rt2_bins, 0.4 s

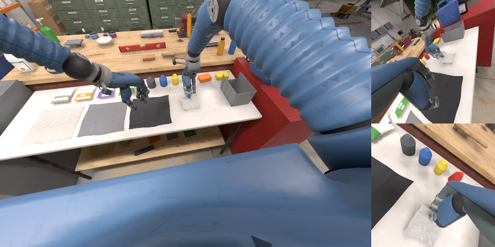R 785 -171 849, -48 0 -87, 87 0 -48, 0, tips 28 69 195, 37 93 200, 7 87 197, -22 86 193. L 639 149 970, 1 0 -100, -71 71 -1, 43, tips 27 -41 198, 37 -109 200, 7 -109 200, -22 -110 194. Camera 95 -12 1474, 57 -11 -81, -19 -98 0

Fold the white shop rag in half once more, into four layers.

0 138 128 125 128 124 129 246 125 106 134 129 142 132 127 135 131 128 135 128 128 128 128 128 128 128 185 128 128 128 128 128 128 128 128 128 128 128 128
